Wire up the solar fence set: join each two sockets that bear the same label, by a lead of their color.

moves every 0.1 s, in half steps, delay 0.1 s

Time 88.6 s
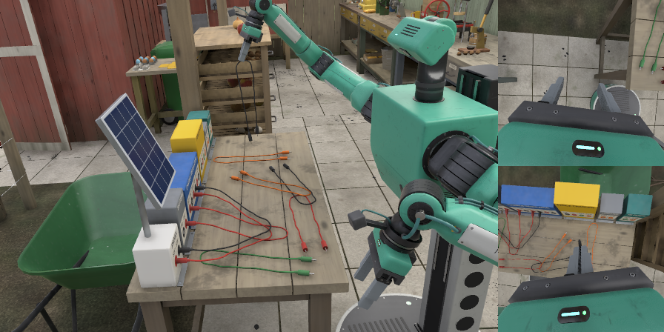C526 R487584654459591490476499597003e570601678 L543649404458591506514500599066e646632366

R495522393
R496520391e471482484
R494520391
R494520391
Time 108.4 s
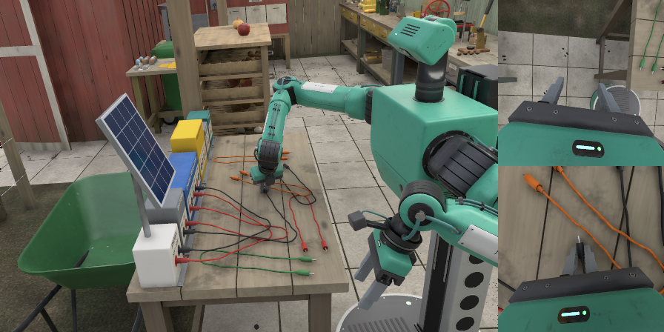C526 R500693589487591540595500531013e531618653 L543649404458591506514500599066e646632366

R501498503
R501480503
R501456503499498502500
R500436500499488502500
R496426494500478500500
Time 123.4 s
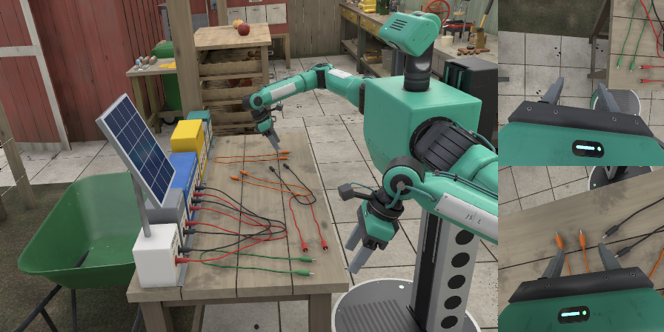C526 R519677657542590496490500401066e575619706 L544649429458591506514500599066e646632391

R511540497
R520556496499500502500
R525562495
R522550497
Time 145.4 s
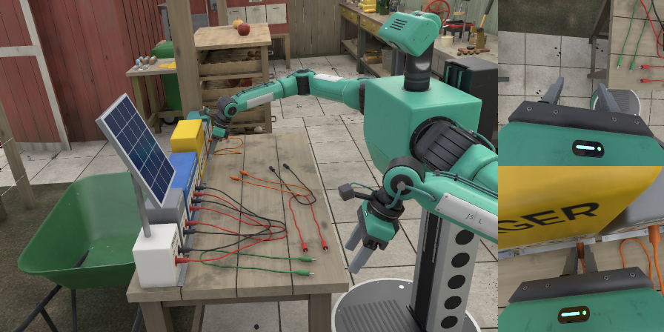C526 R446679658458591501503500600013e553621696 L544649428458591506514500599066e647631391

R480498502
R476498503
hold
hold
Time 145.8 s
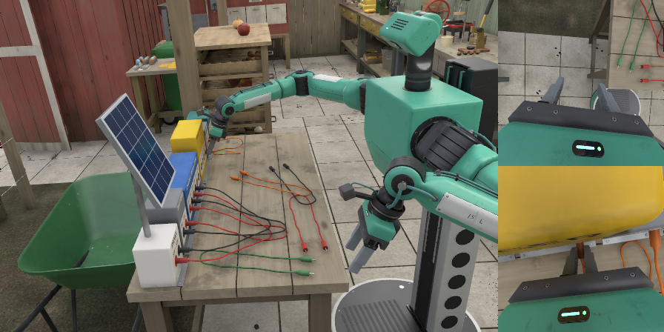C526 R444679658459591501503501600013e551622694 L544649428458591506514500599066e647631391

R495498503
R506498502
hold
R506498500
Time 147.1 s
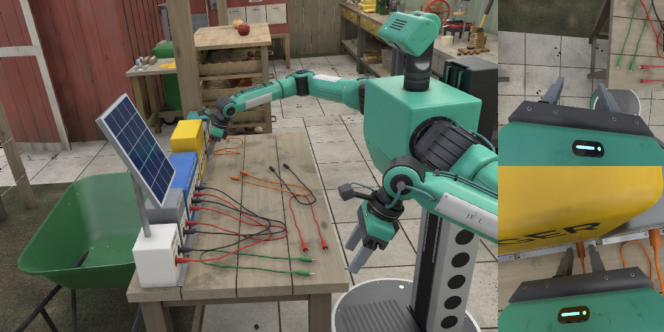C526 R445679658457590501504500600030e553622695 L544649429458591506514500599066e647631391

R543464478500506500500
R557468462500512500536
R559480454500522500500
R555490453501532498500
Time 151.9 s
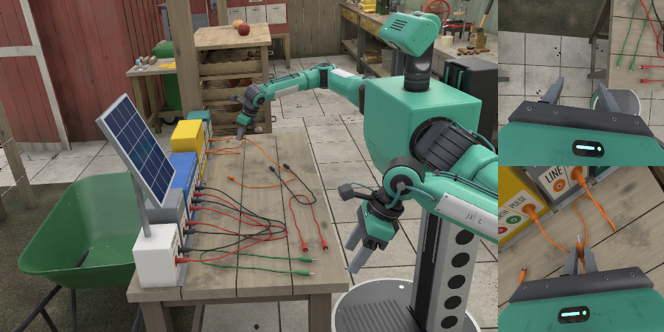C526 R477671673462591517541500591014e580619707 L544649429458591506514500599066e647632391

R495498606502476501500
R492498607502478501500
R492498607500478500500
R492498607500476500500
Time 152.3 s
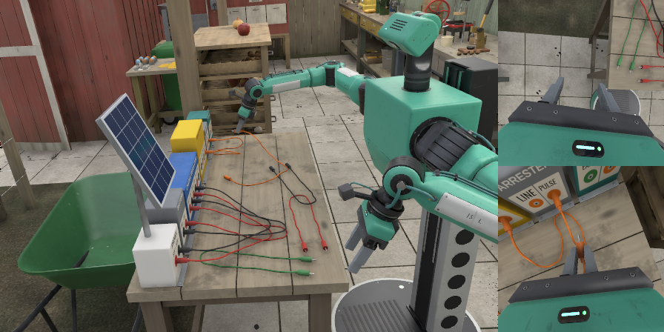C526 R475671696459591511525500597014e589618709 L544649429458591506514500599066e647632391

R491500604502476501500
R482508593502480501500
R471516577502484501500
R457526549502488501500
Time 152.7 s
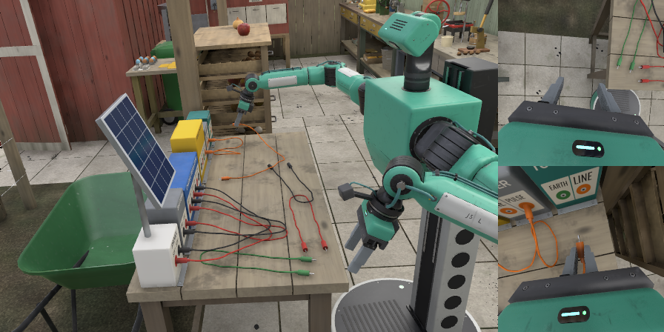C526 R473672718458591504508500600014e588618709 L544649429458591506514500599066e647632391

R446534522500492500500e434504484 Le498496499
R443530507
R447514501
R465506499
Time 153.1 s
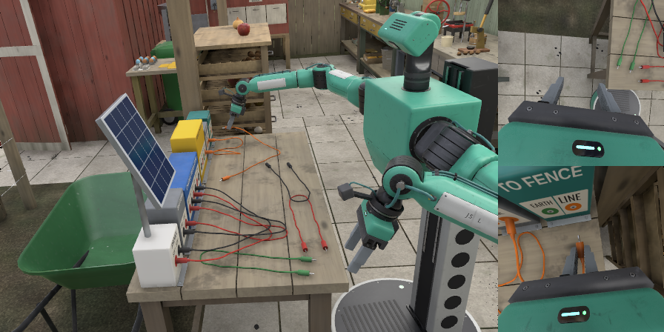C526 R462679725458591501502500600014e575620706 L543649429458591506514500599066e647631391

R480500498
R492498499
hold
hold
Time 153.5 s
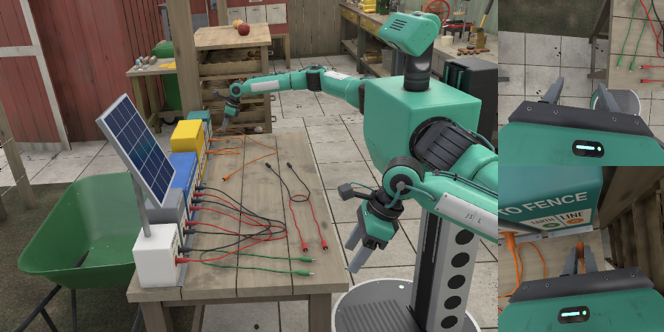C526 R456680725458591501502500600014e569620704 L544649429458591506514500599066e647631391

hold
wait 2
R501496496
hold
hold
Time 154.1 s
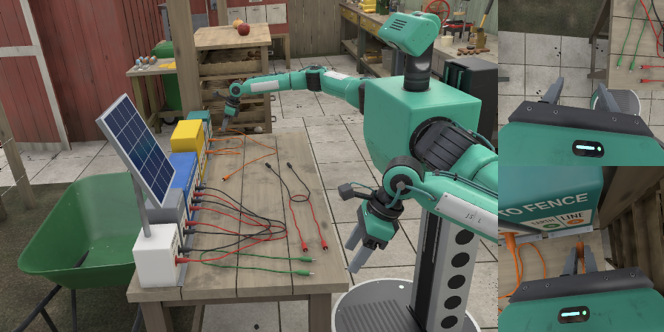C526 R456680725458591501502500600014e569620704 L544649429458591506514500599066e647631391

hold
R498496499
R488494498500502500500
R480494496
R478496497
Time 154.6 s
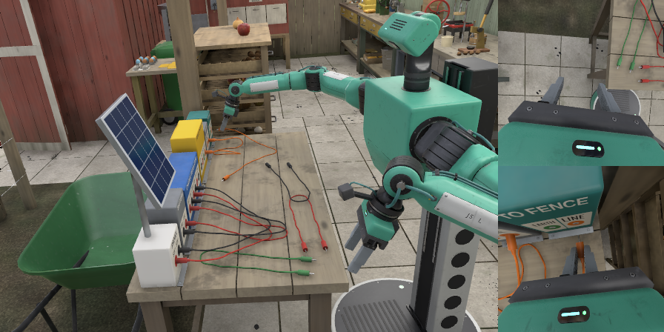C526 R455680725458591501502500600014e568621703 L544649429458591506514500599066e647631391

R481496500
R485496499
R487496500
R485498501
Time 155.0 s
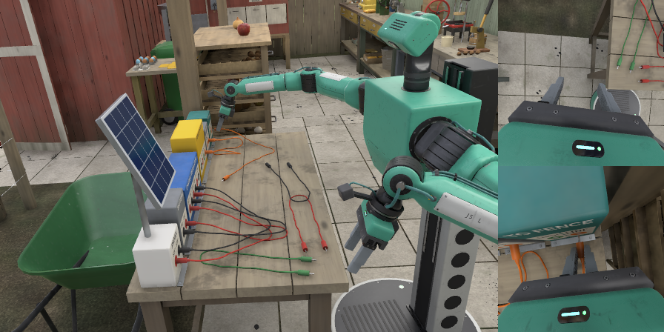C526 R450679725458591501503500600014e563621701 L543649429458591506514500599066e647631391

R484498499
R484496499
R481496500
R479496501
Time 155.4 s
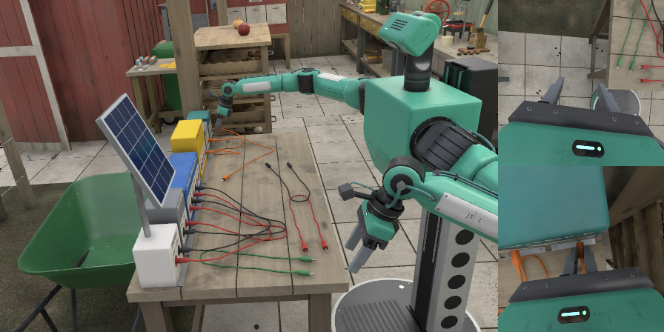C526 R447679725459591501503500600014e559621699 L544649429458591506514500599066e647631391

R479496501
hold
hold
R498496499
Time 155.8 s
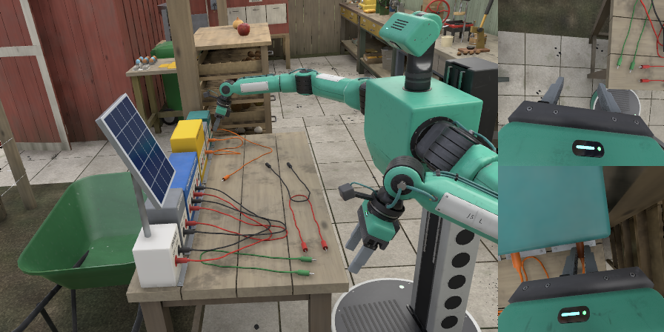C526 R446679725460592501503500600014e556622697 L544649429458591506514500599066e646631391

R506496500
R507496498
hold
hold
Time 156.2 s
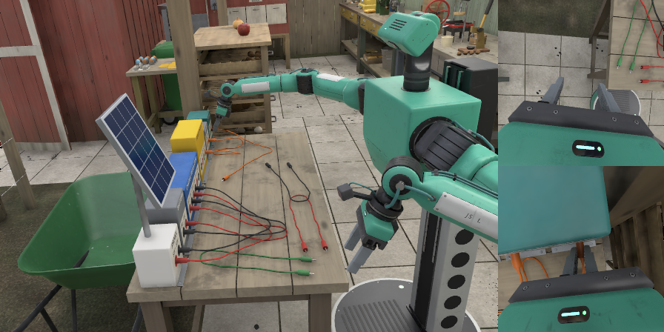C526 R446679725458591502503500600014e558622699 L543649429458591506514500599066e647631391

hold
R505496497500500500516
hold
hold
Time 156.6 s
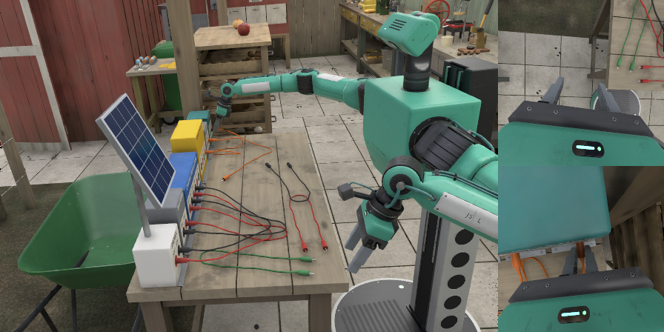C526 R446679725458591502503500600026e559622699 L543649429458591506514500599066e647631391

hold
R503494499
R511480493
R520466483
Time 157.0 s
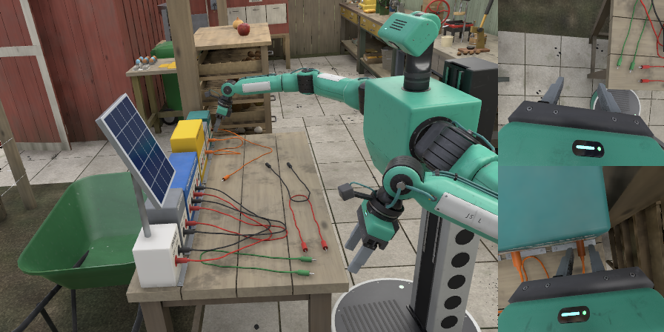C526 R447679725458591502503500600030e559622699 L543649429458591506514500599066e647631391

R526462454499496502500
R529468423500490500536
R526480401500480500500
R521490391498468499500
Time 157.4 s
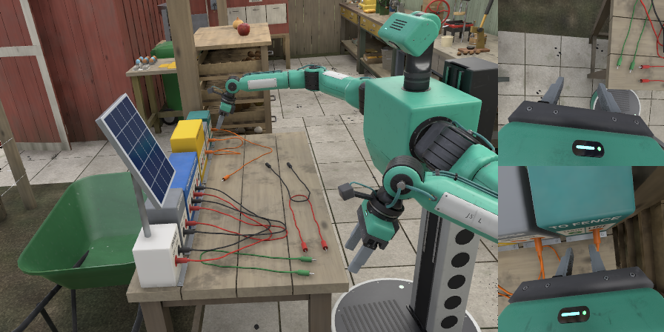C526 R452672713458591500498500600042e567620703 L544649429458591506514500599066e647631391

R519498386498462499500
R520500387500460500500e507496504
R520498389500460500500e502494501 Le494504500
R520496389498460499500
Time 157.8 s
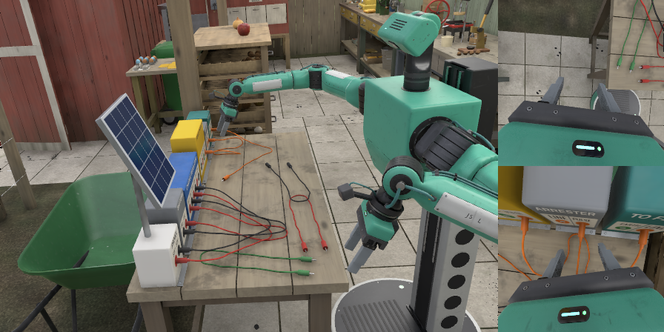C526 R456672690459591489472499596066e571619704 L543649429458591506514500599066e647631391

R520500389498460499500
R520500389498460499500
R522498389498460499500
R524496390498460499500
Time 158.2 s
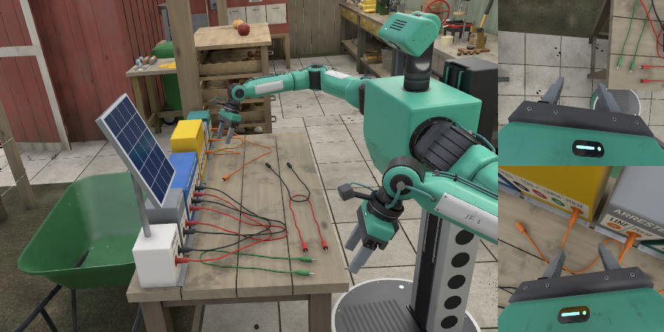C526 R460672666465591477445500583066e569619704 L544649429458591506514500599066e646632391

R522498389500460500500e468500487
R521500391500460500500e465494486
R521500391498464499500
R520504395498468499500
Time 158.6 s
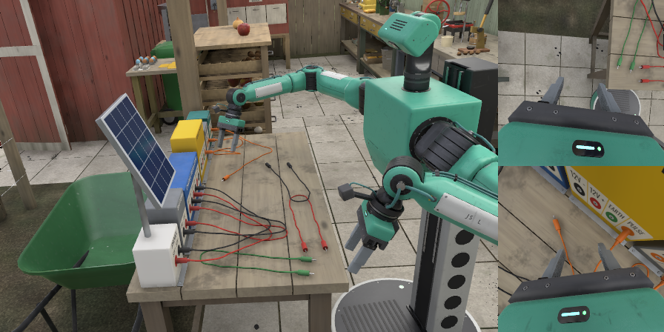C526 R464672642473591468423500564066e564619701 L544649429458591506514500599066e646632391

R512514411500478500500
R507518435500488500500
R502518461
R499516483
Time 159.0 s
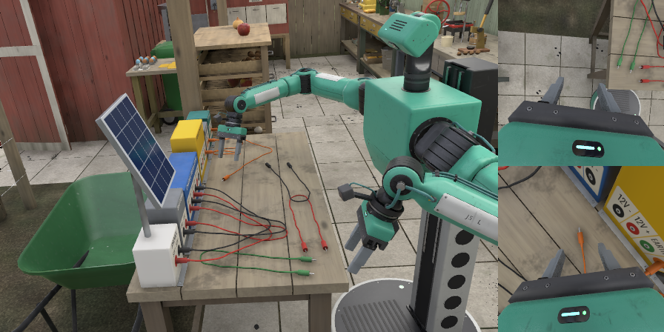C526 R466675625478591464415500552066e556621697 L543649428458591506514500599066e646632391

hold
hold
R502498501
hold
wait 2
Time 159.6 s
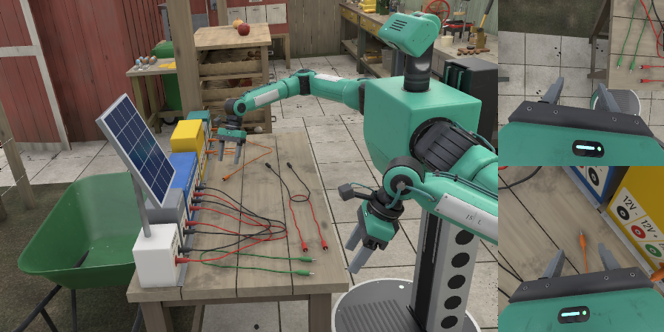C526 R466677624478591464415500553066e554621696 L544649428458591506514500599066e646632391

hold
R501498503
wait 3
R499520497499500502460
R494540494499502502500
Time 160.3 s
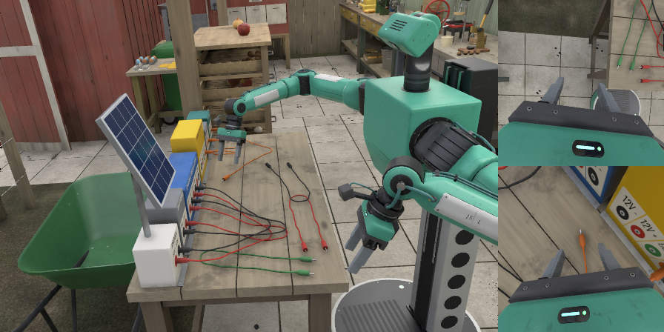C526 R466677624478591464415500553066e555621696 L544649428458591506514500599066e646632391

R492558487
R489560484
R492552485
R495534490
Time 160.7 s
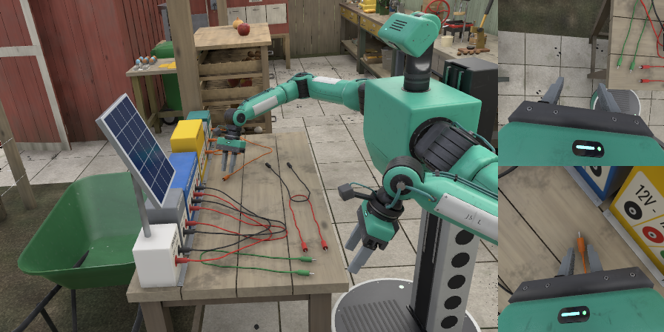C526 R464688622477590464415500553026e552625694 L544649428458591506514500599066e646632391

R497514495e488500492
hold
R503498499500500500474
hold
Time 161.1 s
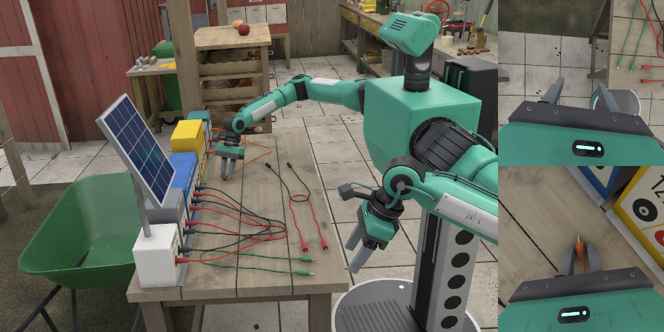C526 R463693620477591464415500553026e550626693 L544649428458591506514500599066e646632391

hold
hold
R502494501
R502476501
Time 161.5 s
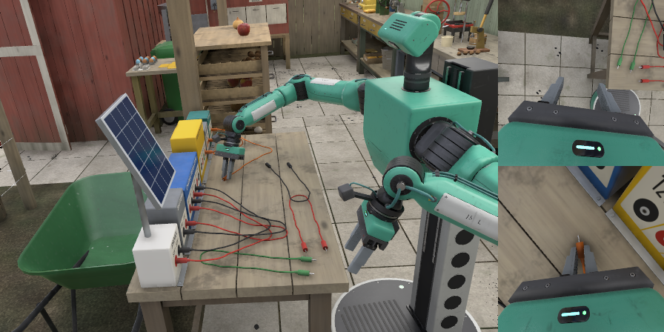C526 R463693620477591464415500553013e550626693 L544649428458591506514500599066e646632391

R501454503500502500500
R500430506500510500500
R499416515500520500500
R501422534500530500500
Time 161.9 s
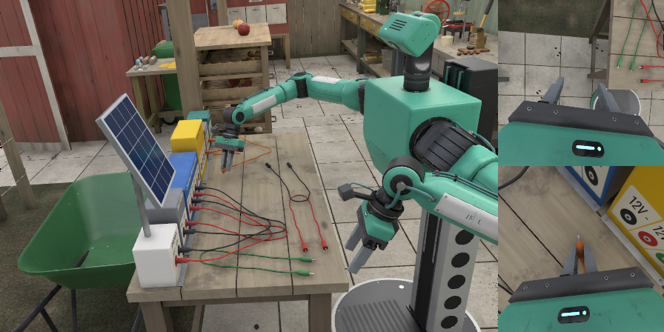C526 R463682621475590465418500558013e551624694 L543649428458591506514500599066e646632391

R503440556500536500500
R505466575500538500500
R505484586500540500500e546488526
R506496590500540500500e547490524
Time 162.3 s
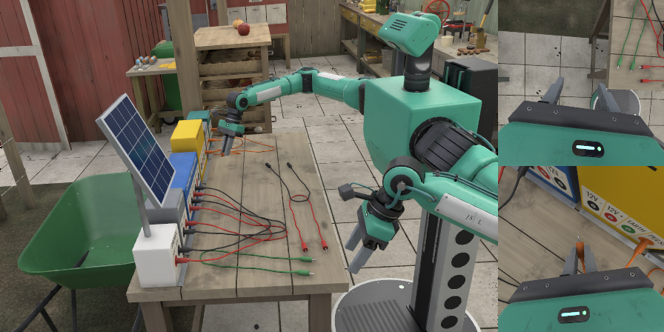C526 R463671633468591473436500577013e558620698 L544649428458591506514500599066e646632391

R508498591502540501500
R508500591502540501500
R508498591500540500500
R506498590500540500500
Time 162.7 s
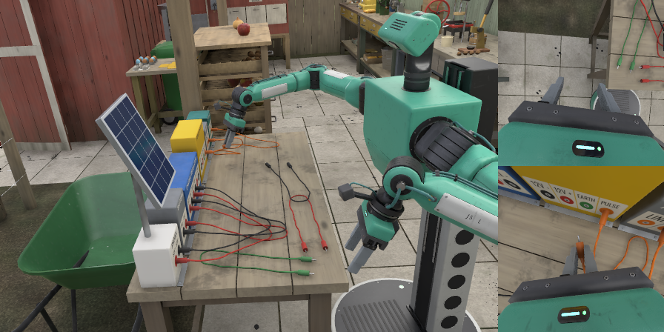C526 R464671653461591484462500592013e568619703 L544649428458591506514500599066e646632391

R506498590502540501500
R505504586502538501500
R501510580500534500500
R490522562500528500500
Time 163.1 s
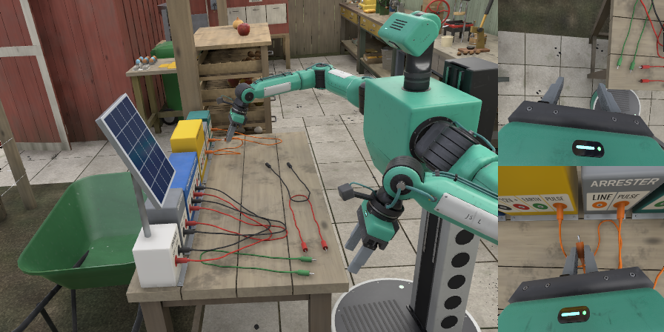C526 R465672672458591496489500599013e575619706 L544649429458591506514500599066e646632391

R480530542500520500500
R466532520502510501500
R458528505501504503500
R465514499e464500488
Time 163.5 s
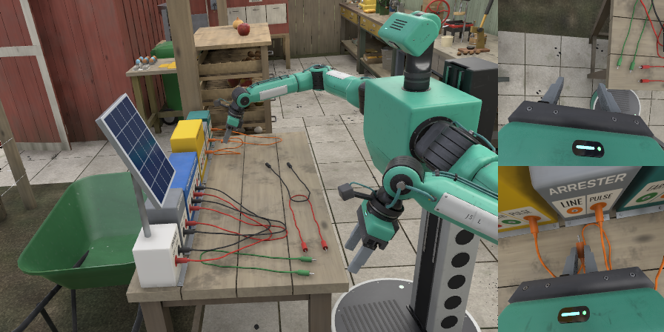C526 R459678680458591501502500600013e573620705 L544649429458591506514500599066e646632391

R479502499
R492494499500500500500
hold
hold
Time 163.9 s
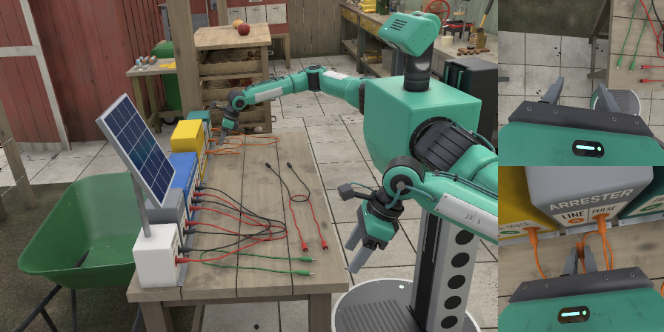C526 R455679680458591501502500600013e568620703 L544649429458591506514500599066e646632391

hold
R496498501
R485498499500502500500
R479498499
R477498501500502500500
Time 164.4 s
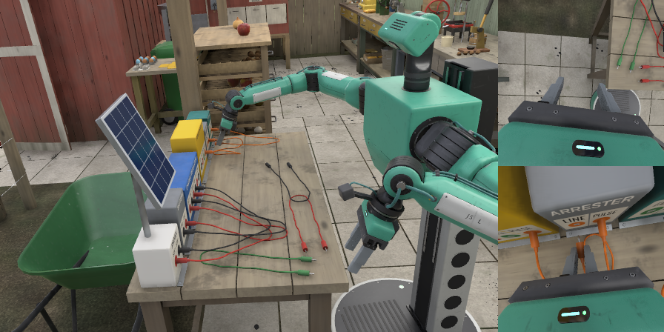C526 R453679680458591501503500600013e566620702 L544649429458591506514500599066e646632391

R479498501
R483498501
R485498499
R485498501
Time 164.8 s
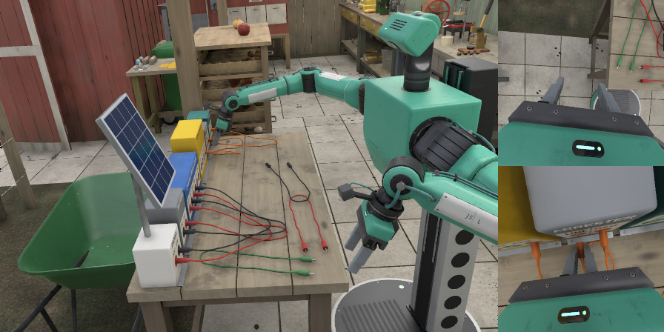C526 R448680680458591502503500600013e562621700 L544649429458591506514500599066e646632391

R485498501
R485498501
R483498501
R479498501
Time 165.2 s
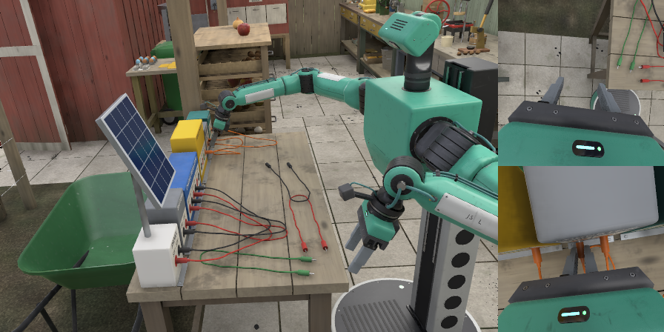C526 R446680680459591501503500600013e559621699 L544649428458591506514500599066e646632391

R480498502
hold
hold
R497498503
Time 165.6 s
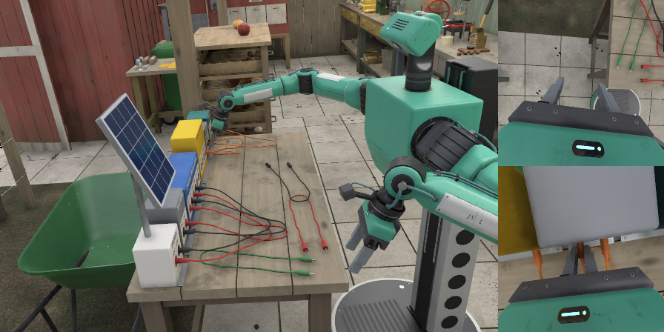C526 R445679680460592501503500600013e557621698 L544649428458591506514500599066e646632391

R506498502
R508498501
hold
hold
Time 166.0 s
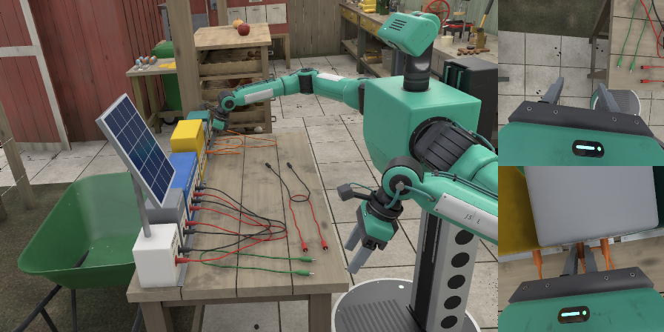C526 R445679680458591502503500600013e559621699 L543649429458591506514500599066e646632391

hold
R504498499500500500517
hold
hold
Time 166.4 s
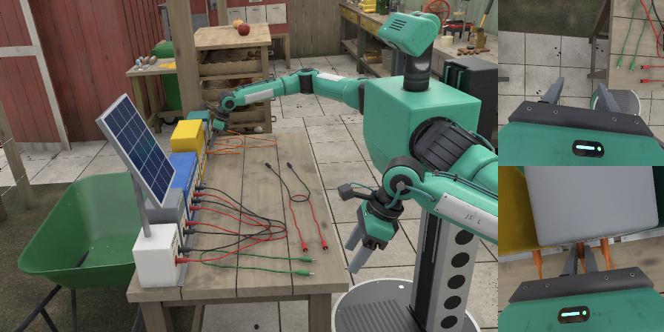C526 R445680680458591502503500600025e559621699 L543649429458591506514500599066e647632391

hold
R504496499
R512484496
R526468492
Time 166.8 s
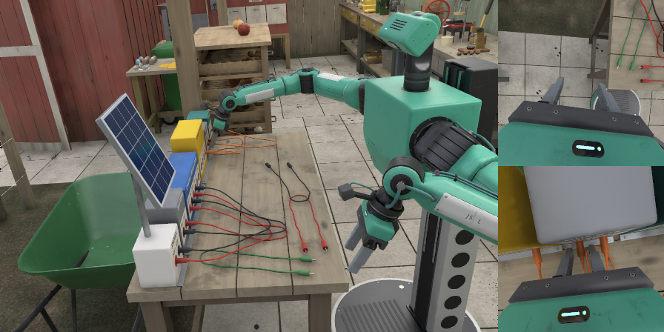C526 R446679680458591502504500600030e559621699 L543649429458591506514500599066e646632391

R548464476497506501500
R566468461497514501536
R568480455500524500500
R562490457500534500500
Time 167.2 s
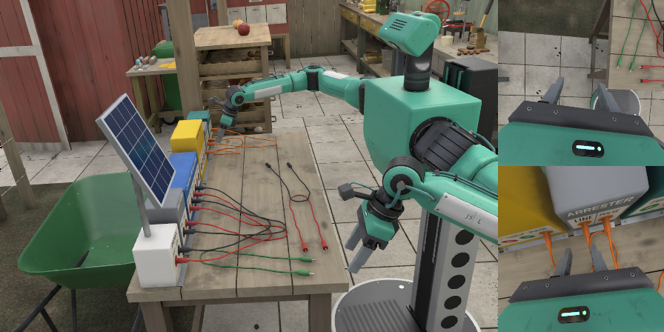C526 R456673674457590504510501599047e566620703 L544649429458591506514500599066e646632391

R557498460500538500500
R555498461500538500500
R555498461500538500500
R557498460498538499500
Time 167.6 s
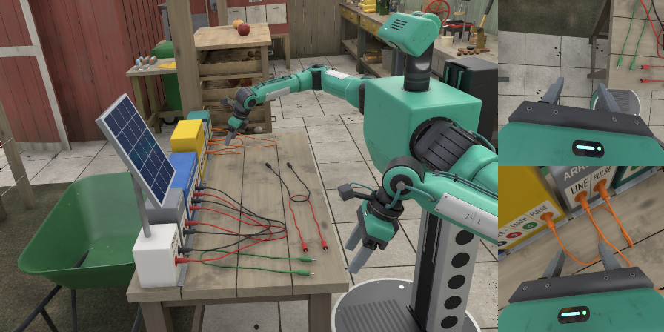C526 R468672665460590516537500593066e570619704 L543649429458591506514500599066e646632391

R557498460498538499500
R556498459500538500500e484494497
R556498459500538500500
R557498460498538499500
